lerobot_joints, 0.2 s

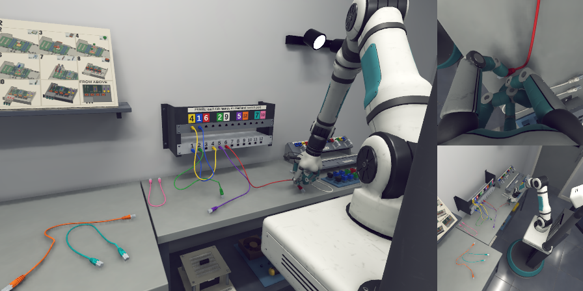R joints 33 30 116 25 26 19, 518 -237 897, 24 7 -97, 28 -96 0, 22, tips 0 -19 133, -14 4 115, 12 15 133, -11 15 133, 21 8 89. Torso joints 703. Base. Camera -144 447 1308, 87 -40 -27, -41 -91 2
{"j1.pos": 32.6, "j2.pos": 30.5, "j3.pos": 115.6, "j4.pos": 25.0, "j5.pos": 26.3, "j6.pos": 19.1, "grip.pos": 14, "thumb_x.pos": 0.0, "thumb_y.pos": -18.9, "thumb_z.pos": 132.9, "index_x.pos": -14.1, "index_y.pos": 4.4, "index_z.pos": 114.8, "middle_x.pos": 11.5, "middle_y.pos": 15.4, "middle_z.pos": 133.0, "ring_x.pos": -11.0, "ring_y.pos": 15.5, "ring_z.pos": 133.0, "little_x.pos": 20.9, "little_y.pos": 7.5, "little_z.pos": 89.5, "t1.pos": 702.9, "forward.pos": 0.0, "left.pos": 0.0, "turn_left.pos": 0.0}

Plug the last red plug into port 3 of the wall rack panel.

{"j1.pos": 32.3, "j2.pos": 32.0, "j3.pos": 115.4, "j4.pos": 26.7, "j5.pos": 24.9, "j6.pos": 17.5, "grip.pos": 14, "thumb_x.pos": 0.0, "thumb_y.pos": -18.5, "thumb_z.pos": 132.6, "index_x.pos": -18.4, "index_y.pos": 5.8, "index_z.pos": 107.0, "middle_x.pos": 11.5, "middle_y.pos": 15.2, "middle_z.pos": 132.8, "ring_x.pos": -10.9, "ring_y.pos": 15.3, "ring_z.pos": 132.9, "little_x.pos": 20.2, "little_y.pos": 6.8, "little_z.pos": 93.5, "t1.pos": 703.0, "forward.pos": -0.1, "left.pos": 0.0, "turn_left.pos": 0.0}
